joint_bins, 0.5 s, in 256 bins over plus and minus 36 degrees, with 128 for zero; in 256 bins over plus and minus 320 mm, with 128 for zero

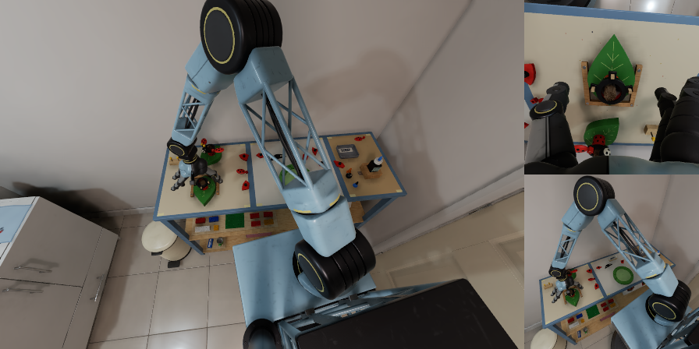R joints -15 44 23 112 -32 30 -21, 566 342 951, 0 1 -100, 14 99 1, 152, tips 0 -88 177, 30 122 159, 0 90 178, -30 123 158. Torso joints 633. Camera 8 186 1771, 53 -14 -83, -25 -97 0

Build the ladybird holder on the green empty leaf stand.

136 116 131 134 137 133 130 255 128 127 128 128 128 128 128 128 128 128 128 128 128
